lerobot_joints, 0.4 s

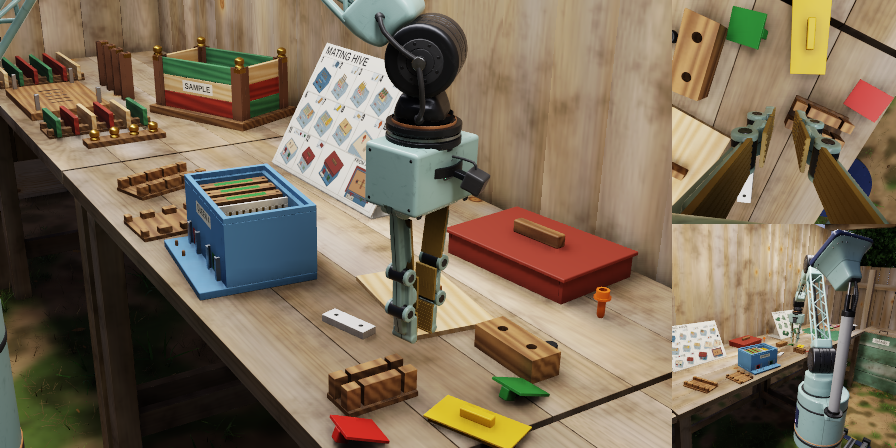R joints 79 33 101 1 47 29, 174 -747 99, 1 2 -100, -94 33 0, 26. Torso joints 46. Base. Camera -807 -1092 634, 84 39 -37, 42 -91 0
{"j1.pos": 79.5, "j2.pos": 33.4, "j3.pos": 100.6, "j4.pos": 1.0, "j5.pos": 46.8, "j6.pos": 29.4, "grip.pos": 15, "t1.pos": 45.8, "forward.pos": 0.0, "left.pos": 0.0, "turn_left.pos": 0.0}

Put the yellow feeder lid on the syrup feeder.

{"j1.pos": 83.4, "j2.pos": 39.7, "j3.pos": 90.6, "j4.pos": -0.3, "j5.pos": 49.6, "j6.pos": 20.9, "grip.pos": 15, "t1.pos": 45.8, "forward.pos": 0.0, "left.pos": 0.1, "turn_left.pos": 0.0}
